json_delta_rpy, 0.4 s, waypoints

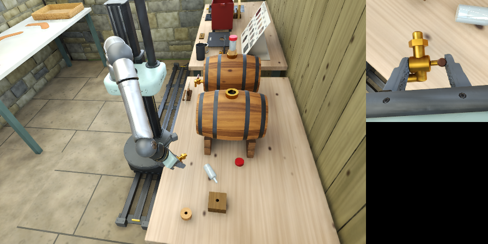R 523 401 74, -37 37 -85, 70 72 1, 53. Base. Camera 1079 591 868, -70 -18 -69, -16 98 -10

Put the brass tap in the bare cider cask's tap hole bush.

{"arm": {"position": {"x": -97.8, "y": -5.5, "z": 23.1}, "rotation": {"roll": -9.5, "pitch": 11.9, "yaw": -21.7}, "grip": 0.41}}
